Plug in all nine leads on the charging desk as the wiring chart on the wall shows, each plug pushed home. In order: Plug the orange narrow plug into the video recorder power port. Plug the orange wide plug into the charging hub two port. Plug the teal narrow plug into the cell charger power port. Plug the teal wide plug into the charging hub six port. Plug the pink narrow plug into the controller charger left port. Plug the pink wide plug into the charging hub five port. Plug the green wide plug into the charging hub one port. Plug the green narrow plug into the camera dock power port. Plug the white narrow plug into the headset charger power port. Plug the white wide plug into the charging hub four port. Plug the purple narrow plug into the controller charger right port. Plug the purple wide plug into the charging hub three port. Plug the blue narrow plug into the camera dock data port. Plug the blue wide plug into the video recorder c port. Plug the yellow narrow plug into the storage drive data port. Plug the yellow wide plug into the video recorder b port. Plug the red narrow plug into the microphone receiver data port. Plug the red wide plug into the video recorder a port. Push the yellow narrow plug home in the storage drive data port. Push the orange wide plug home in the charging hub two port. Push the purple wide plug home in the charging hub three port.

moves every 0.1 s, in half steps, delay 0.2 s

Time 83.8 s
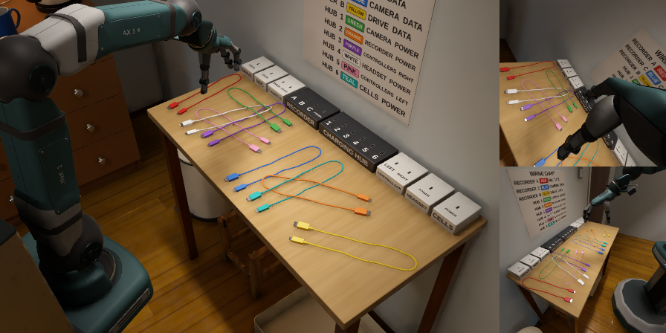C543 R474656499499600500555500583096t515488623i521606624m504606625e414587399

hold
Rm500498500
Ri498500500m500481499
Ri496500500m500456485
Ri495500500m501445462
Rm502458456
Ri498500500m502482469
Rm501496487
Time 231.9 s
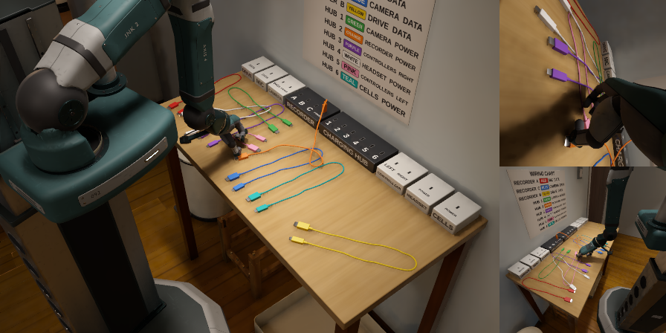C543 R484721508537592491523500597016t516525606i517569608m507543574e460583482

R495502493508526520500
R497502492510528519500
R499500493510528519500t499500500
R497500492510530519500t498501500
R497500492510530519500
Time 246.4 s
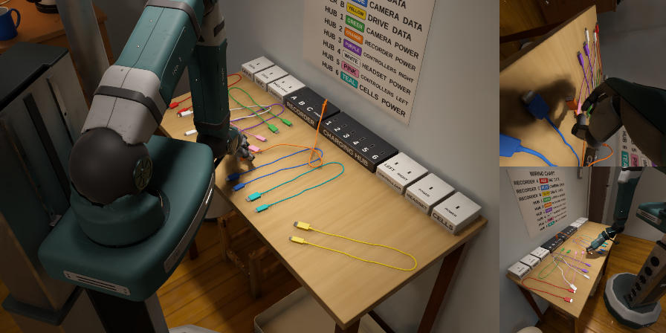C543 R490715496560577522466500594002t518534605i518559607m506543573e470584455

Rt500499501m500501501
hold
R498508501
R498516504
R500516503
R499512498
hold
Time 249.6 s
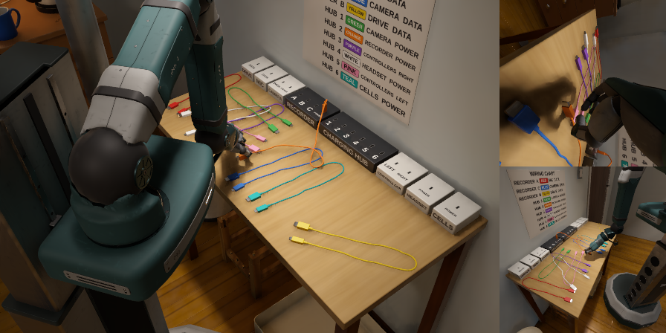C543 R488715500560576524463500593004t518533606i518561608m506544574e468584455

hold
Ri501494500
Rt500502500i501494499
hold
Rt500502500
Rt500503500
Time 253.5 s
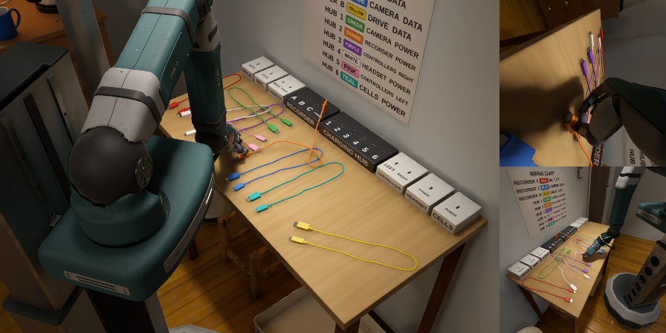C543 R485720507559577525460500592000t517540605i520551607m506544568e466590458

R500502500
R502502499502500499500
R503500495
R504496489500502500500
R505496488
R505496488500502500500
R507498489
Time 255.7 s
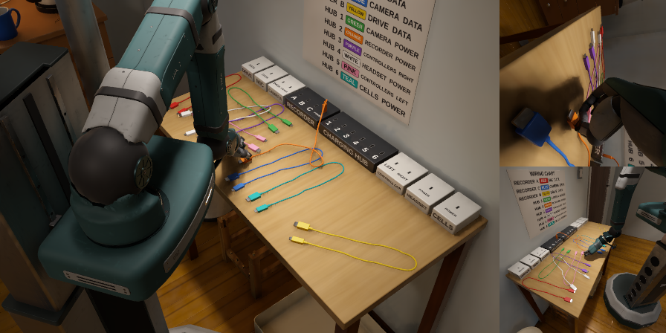C543 R488720501560576524463499593000t516541605i520551607m507544565e468590457

R504500489500502500500m500501501
R504500489t501499500m500500503
R505500490500502500500
Rm500499502
Rt501503499i500497498m500500502
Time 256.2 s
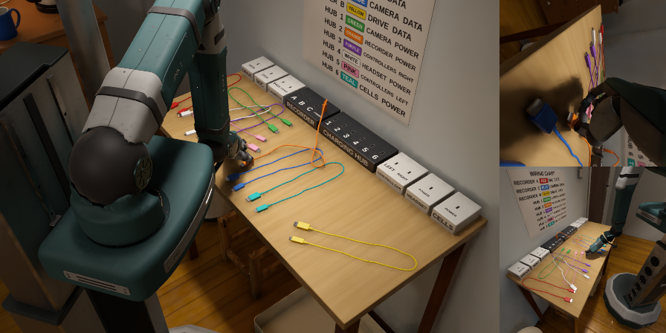C543 R489720498560576523465500594000t517540604i521551607m507544566e469589457

Rt502507497i501493496m499500500
Rt502508496i501493495m500501498
Rt501503499i499497499m500500497
R499496498t500499501i496502501m500500497
R500492500m500500499
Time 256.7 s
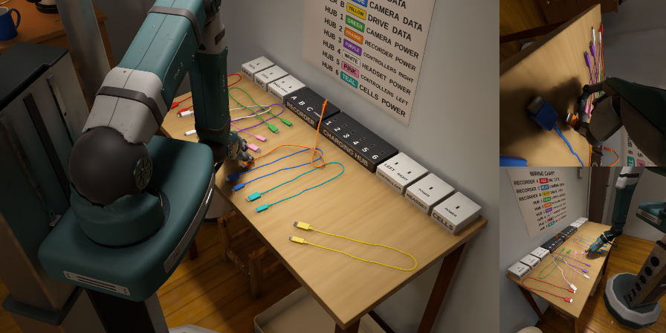C543 R489720498560576523465499594000t517541604i524549606m506544565e470589457

R500492500m500500501
R500496500m500500503
hold
Rt501504498i501496498m500500502
R500498500t502507496i502493496m501500500
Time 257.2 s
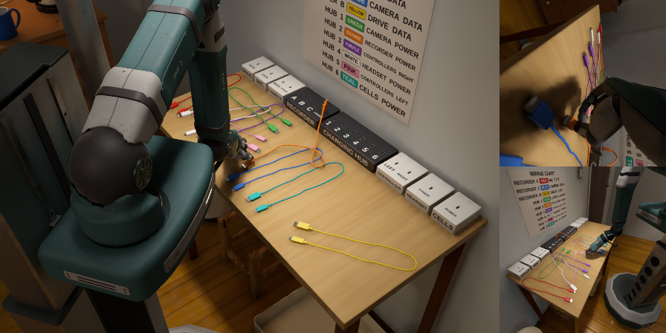C543 R489719498560576523465500594000t517539605i520552607m506544567e469588456

R500492500i501494496m500500497
R499486498498500501500t500501499i498499499
R502482493t500499500i496502500
R504482489498502501500m500500501
R504488492m500500502
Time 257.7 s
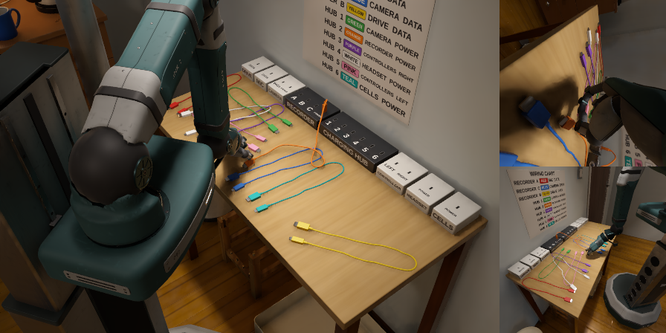C543 R489716498560577522465500594000t517540605i521551607m506544564e469585455

R502496496500500500500i500499500m500500503
Rt501504498i501496498
Rt501507496i501493496m500500501
Rt502508496i501493495m500500499
Rt501504498i500496497m500500501
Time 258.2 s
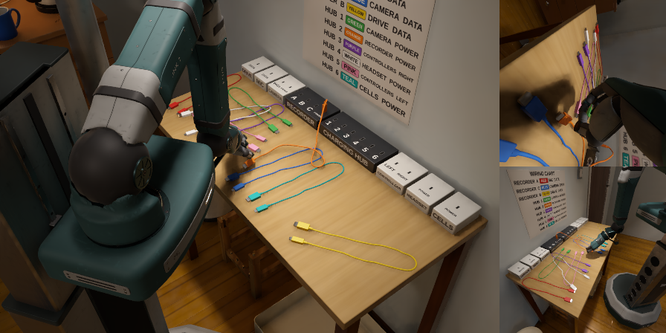C543 R490715497560577522466500594000t517540604i521550606m506544567e469584455

Rt501499500i499503500m500499504
Rt501495502i500508502m500500506
Ri498508502m500500506
hold
Ri499501500
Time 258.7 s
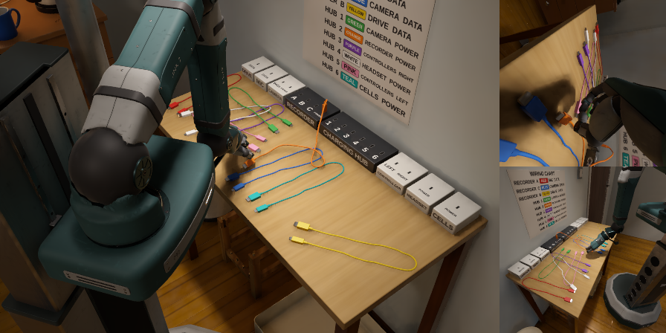C543 R490715497560577522466500594000t517537605i520557608m506544572e469584455

hold
Rt500501500
Rt500501500
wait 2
R505504488500502500500t500496500i499503500
R509508477500504500500
R509512479
R505512488502502499500
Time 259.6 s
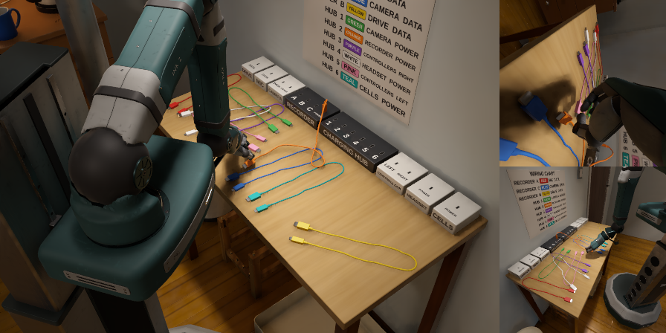C543 R491716495560577521467500594002t517535606i519559608m506544574e471584454

R503512495
R503510497
R500508500
R498508501
R498508501
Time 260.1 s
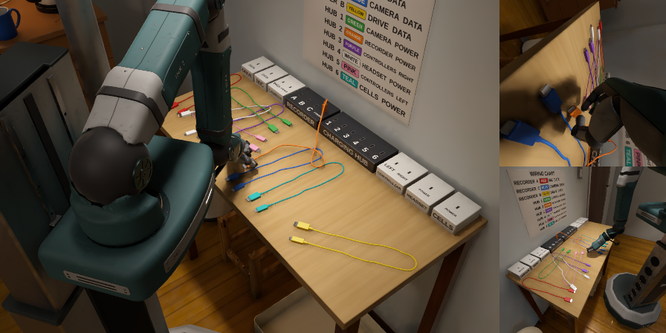C543 R492719493561576521468500595005t517533606i518561608m506544574e472588455

R498508501
R497508500
R498510501t502500501
R500508500
Rt504499502
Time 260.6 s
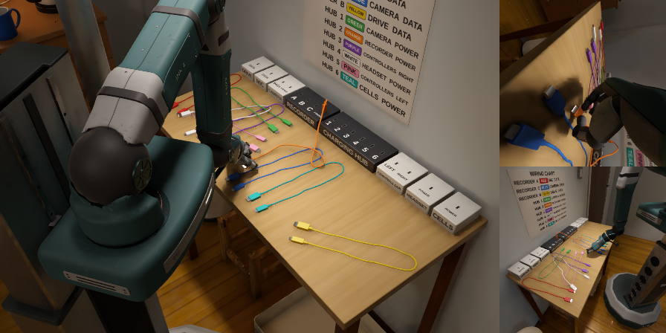C543 R491720493561576521468500595005t515533605i518562608m506544574e472589456

Rt504499503i500498499
hold
Rt505498504
hold
Rt505497504i500497498
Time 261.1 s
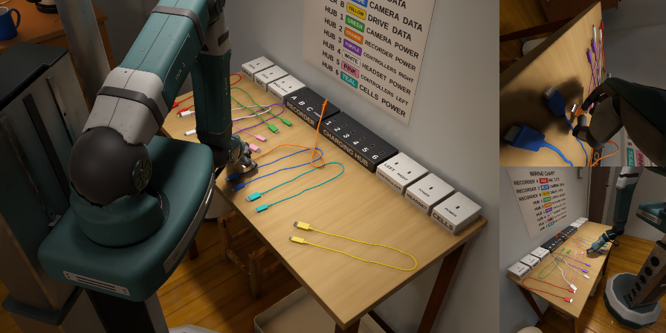C543 R491720493561577521468500595004t516534605i518562608m506544574e472589456

Rt505497504
Rt505497504
R500500500500500500500t505496505
Rt505496505i500498499
Rt505495504i500499500
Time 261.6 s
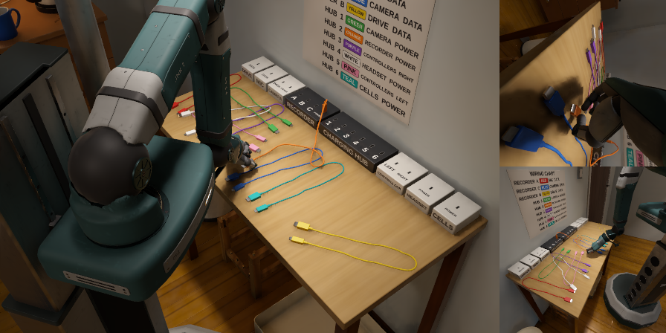C543 R491720493561577521468500595003t517534605i518561607m506544574e471588456

Rt504496503i500501501
Rt503493503i499503501
R500510497t503493503
R500514494t502492503
R500514494i500501500
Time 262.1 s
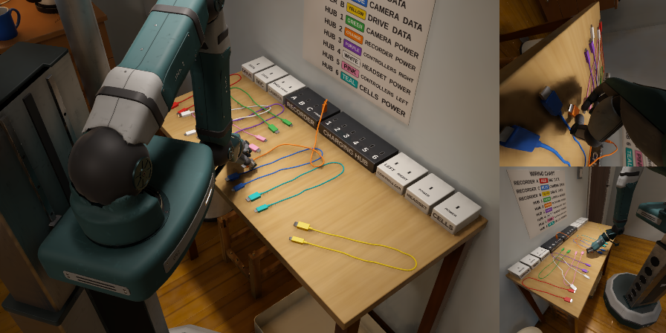C543 R491719494561577521468499595005t519533607i518562608m506544574e471588456

Rt503492504
R500514494
Rt504493504
R501510502t501500500
R500510500t500502500
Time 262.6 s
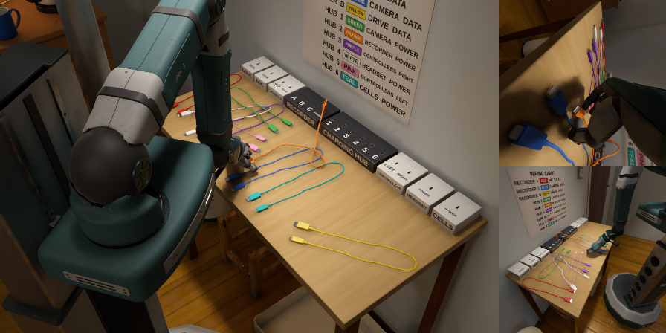C543 R491721493561577521468500595012t519527608i518563608m506544574e472590456

Rt500502499
R501508502500500500500t500503498i500498499
Rt501505498i501496498m500500497
hold
Rm500500497
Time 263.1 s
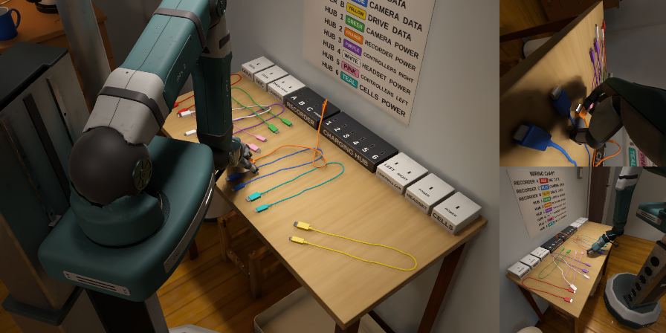C543 R491722493561577521468500595009t517529606i518562607m506544574e472590456

Ri500498500m500500497
Rm500500497
Rt501502500m500500497
R500504500t501504499i501495499m500500497
Rt501504499m500500497
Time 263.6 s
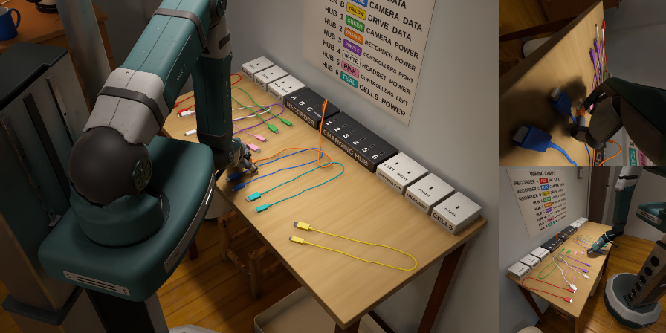C543 R491722493561577521468500595005t517532605i518561607m506544568e472591456

R500506500t501505498m500500497
R500506500498500501500i501495498m500500497
R500506500496508511500
R500506503493516522500
R500506503492522528500i501494498m500501499
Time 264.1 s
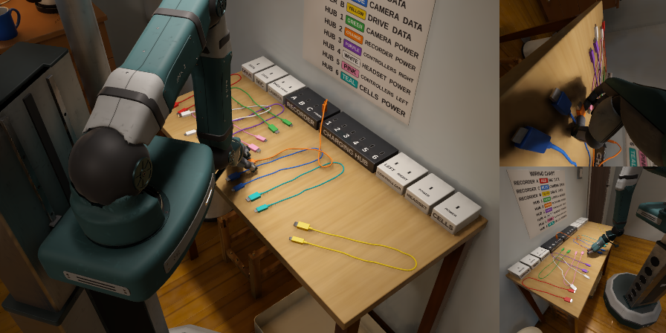C543 R491722493559579519470499595005t517532606i518561607m506544564e472590456

R500506503493524529500
R498506501493526529500
R498506501495526528500
R500506503498528525500
R500506503499528527500
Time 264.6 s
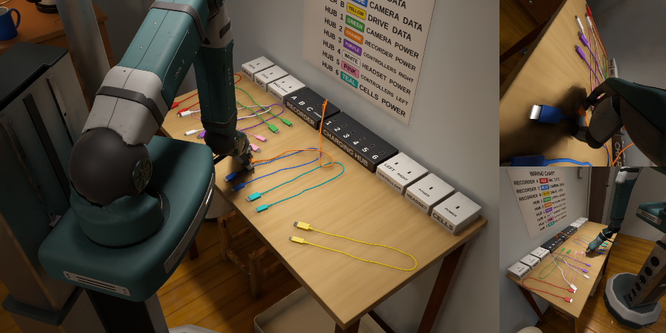C543 R490722493539592504491500600005t517532606i518561607m506545563e472585454

R498506501501530526500
R498506501502530524500
R498506501502530524500
R498506501504530523500
R500506500505532522500
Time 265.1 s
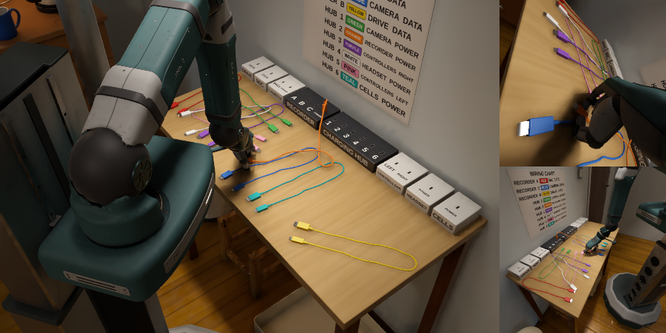C543 R488723494517599497518500598005t516533606i518561607m506545563e473583453

R500506500507532523500
R497506500508532522500
R497506500510532521500
R497506500511530519500
R497506500511530519500
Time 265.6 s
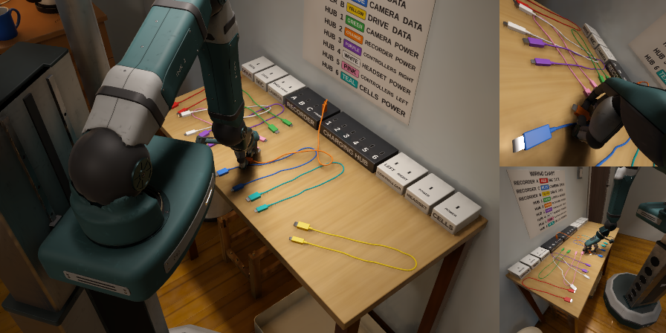C543 R487723495496600502545500589005t516533605i518561608m506545563e474583453

R497508500512532521500
R497508500514532520500
R497508500516530518500
R497508500518530519500
R496508498520528517500
